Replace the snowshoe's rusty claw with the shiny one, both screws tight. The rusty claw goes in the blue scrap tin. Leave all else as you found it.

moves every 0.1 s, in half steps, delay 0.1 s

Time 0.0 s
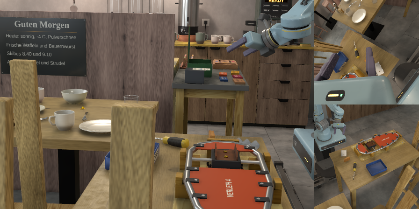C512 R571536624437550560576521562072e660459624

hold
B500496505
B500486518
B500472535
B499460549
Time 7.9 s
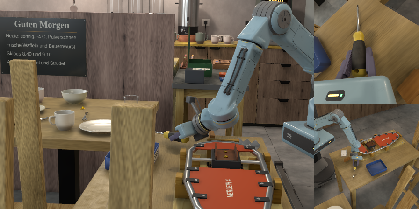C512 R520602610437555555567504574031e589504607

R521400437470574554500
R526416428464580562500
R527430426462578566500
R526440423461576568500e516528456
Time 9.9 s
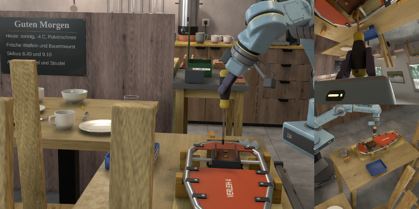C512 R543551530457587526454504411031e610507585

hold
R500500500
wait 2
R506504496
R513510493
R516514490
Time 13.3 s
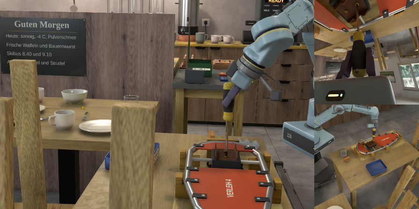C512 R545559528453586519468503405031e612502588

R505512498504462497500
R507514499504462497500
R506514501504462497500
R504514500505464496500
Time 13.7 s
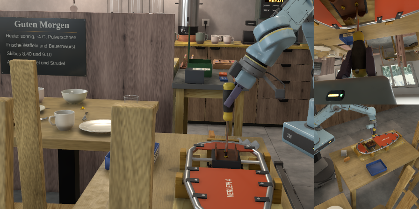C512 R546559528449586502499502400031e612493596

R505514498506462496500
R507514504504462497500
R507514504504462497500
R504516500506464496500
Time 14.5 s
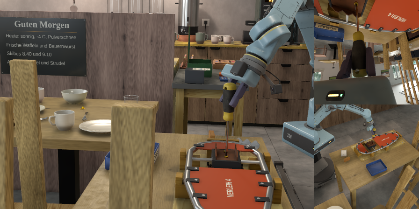C512 R549559527454586477550503413031e608487607

R504516505505462498500
R502514505505462498500
R502514505505462498500
R500514504505464498500
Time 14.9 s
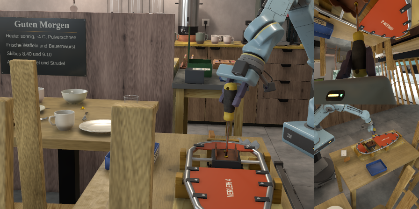C512 R550559527463586465572503431031e603486614

R504514506504462500500
R502514505504464500500
R501514507504464500500
R499514506504462500500
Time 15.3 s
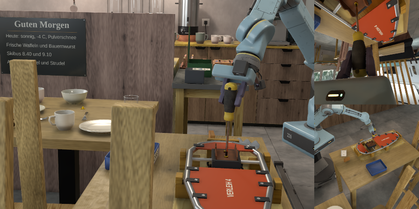C512 R552558528474586456588503453031e597488621

R499514506504462500500
R499514506504464500500
R498512508502464501500
R498512508502462501500
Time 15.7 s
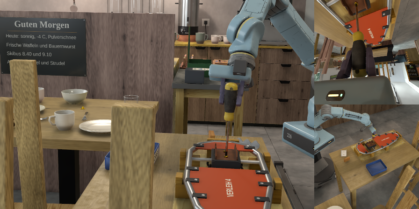C512 R553558529489586451598503483031e587493628

R500514504504462502500
R500512504504462502500
R497512505502464501500
R496512507500462500500
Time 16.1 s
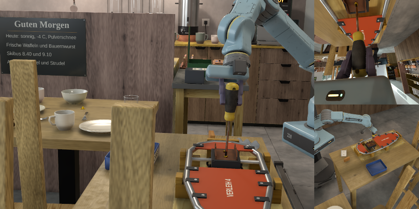C512 R553558530501587450600504507031e583497630

R495512506500462500500
R496512503502462501500
R498510504501462503500
R496510503499472502500
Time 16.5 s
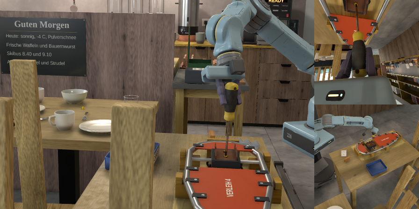C512 R553558531515587453594502535031e577504631

R496510500499486502500
R496510498499496502500
hold
hold
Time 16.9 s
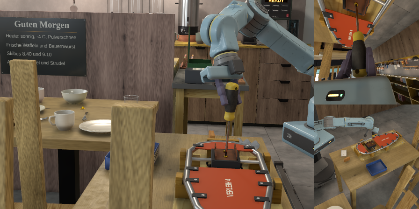C512 R553558532521587455588503547031e576507630

R496502498499506502500
R497492496499516502500
R498484495499542502500e541444499
R500480491501568503500e580408485
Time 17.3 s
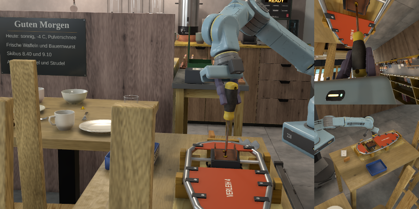C512 R553557532517587453592503538031e577506630

R501480494501580503500e591408475
R493486501499578502500e584428471
R494492504499576502500e578448466
R493494501500576500500e576460456
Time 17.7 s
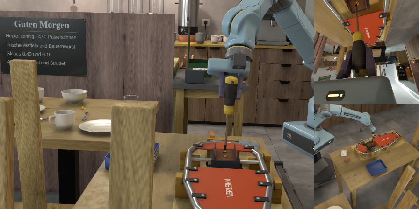C512 R552554531484587453597504474031e598485624

R492494503500574500500
R490494506500576500500
R491496504502580501500
R491498504502582501500
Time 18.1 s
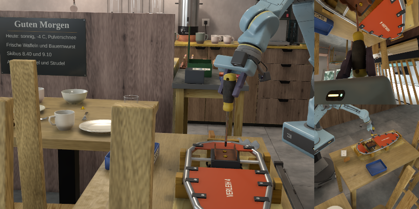C512 R550553532463587467572503430031e610481615

R488502510502588501500
R488502514502598501500
R490502515502598501500
R491502518502592501500
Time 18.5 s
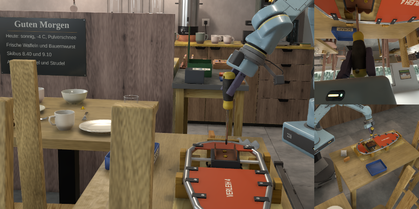C512 R548553535450587498511504401031e620485600

R493502523500576500500
R497504519500558500500
R499502511502540501500
R502502505502526501500
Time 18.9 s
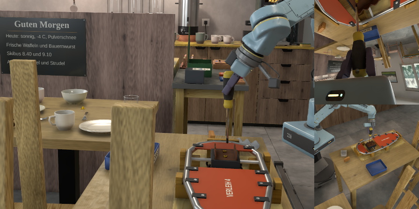C512 R546553539455586524460504408031e621494589

R501502507500512500500
hold
R497500501501500498500
R499500497
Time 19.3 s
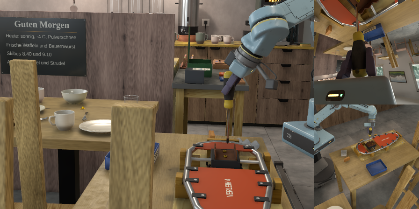C512 R546553540457586527453505412031e620496587

hold
hold
R503506495499500502500
R505512496496500503500
R503514499496500503500
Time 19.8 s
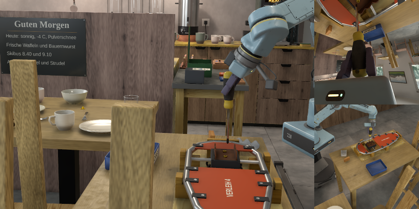C512 R547554539457586527453504412031e620496587

R499512502498500504500
hold
hold
hold
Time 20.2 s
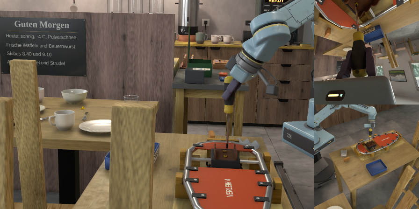C512 R547556539455586526453502412031e621496587

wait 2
R497504501
R495508504
R495510504
R497508505
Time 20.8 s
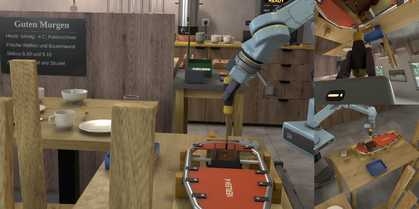C512 R546557539455586526453502412031e621496587

R495510504
R495510504
R497510505
R501500498
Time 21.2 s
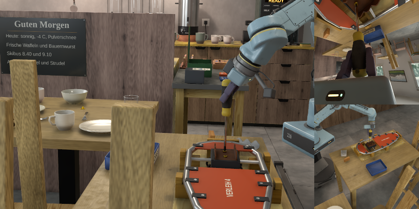C512 R545558540455586525453502412031e620496587

hold
hold
hold
hold
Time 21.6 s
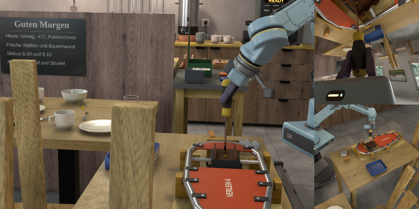C512 R545558540455585526453502412031e620497587

hold
R502502501
R503506499
R504510500498494499500
R504510497499480497500
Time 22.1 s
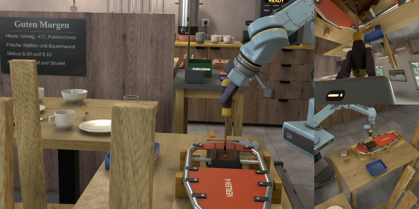C512 R545558540455585526453502412031e620496587

R505512496499468497500
R507512495501462498500
R509512496501462498500
R505510494502464496500
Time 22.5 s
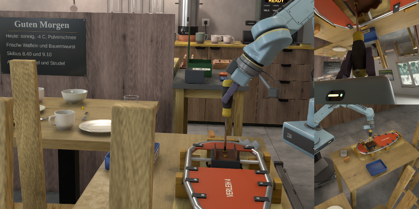C512 R547559539449585514476501403030e623490592

R505510498500462496500
R505512498500462496500
R506512496502464496500
R507512495504462497500
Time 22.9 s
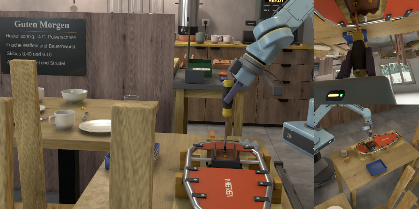C512 R547559539447585501499501400030e622486597

R509512500501462498500
R504512500500462496500
R506512501502462496500
R504514500502462496500
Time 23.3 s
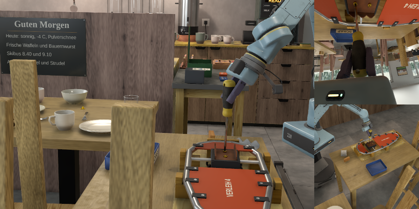C512 R549559538449585487527501404030e621482604

R509514500503462499500
R505514498504464497500
R504512502502464496500
R504512502502462496500
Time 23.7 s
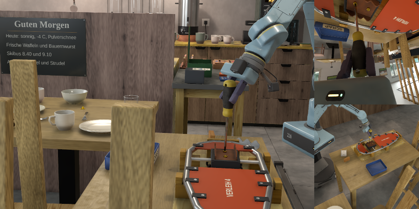C512 R550559538454585473553502415030e617479611

R504514505501462498500
R505514503503462499500
R505514503503464499500
R505514503503464499500
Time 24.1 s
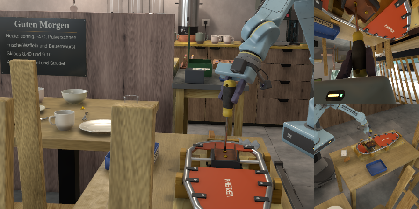C512 R551559538464585461575501434030e610479619

R504512506501464498500
R504514506501462498500
R503514504503462499500
R503512504503462499500
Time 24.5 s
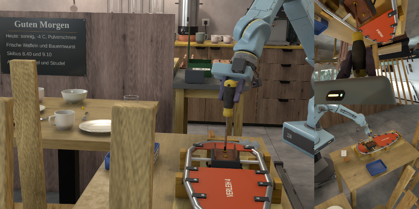C512 R553558539477585452591502460030e600481629

R502512505501462498500
R502512505501462498500
R501512503503462499500
R500512504501462498500
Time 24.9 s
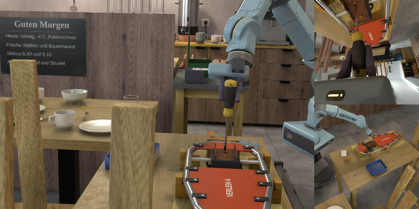C512 R554558540491585448599502487030e591486636

R500510504501462498500
R502510505500464500500
R500510504500462500500
R497510505499462497500
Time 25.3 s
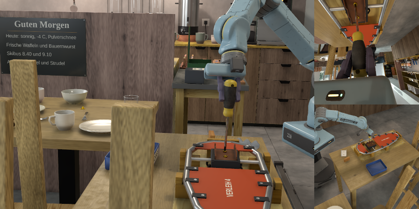C512 R554558542505585448599503514030e584493640

R495510504499462497500
R501510503500462500500
R499510502500470500500
R500510500500484500500
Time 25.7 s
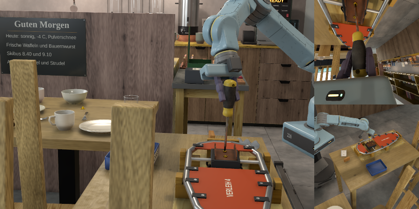C512 R554558543520585452591502541030e578499640

hold
hold
R499490497
R497470501503500499500
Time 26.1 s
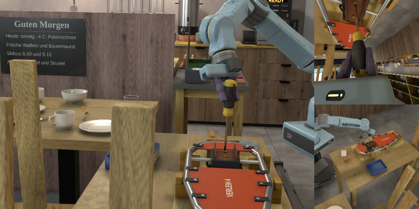C512 R554558543522585453590502544030e578500640

R490452524515500501500
R477456553532500503500
R465488586553500507500
R459524607569500510500
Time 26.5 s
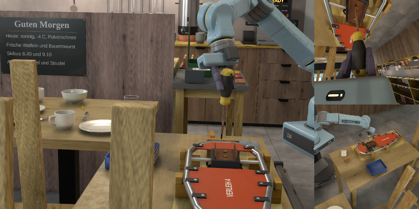C512 R550550551520593468590496544030e584494636

R454546616578502519500
R451558619582500528500
R447570617581494539500e513504457
R445574613571486545500
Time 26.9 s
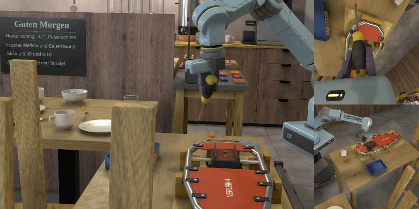C512 R541559573507598517591487539030e587494628

R444578610561474547500
R446580601551464546500
R453582588539458538500
R461584577530456529500e483518503
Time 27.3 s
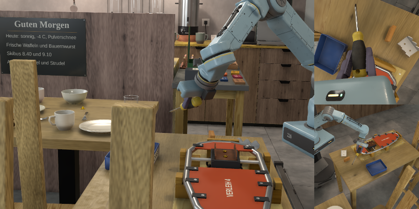C512 R529576595470578555587498550030e588494624

R470584554521462520500e475530501
R476590542518468514500e470540494
R484584532510478507500
R488580528505488503500
